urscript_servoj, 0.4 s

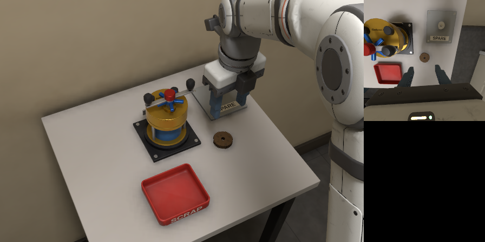R joints 15 24 102 0 54 -22, 560 -135 121, 0 0 -100, 13 -99 0, 55. Torso joints 368. Camera 92 220 763, 56 -30 -77, -44 -90 3
servoj([0.2645, 0.4121, 1.7820, 0.0022, 0.9468, -0.3923])
rq_move(127)
set_torso([0.368])

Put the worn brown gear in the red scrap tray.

servoj([0.2598, 0.4909, 1.8361, -0.0090, 0.8134, -0.7927])
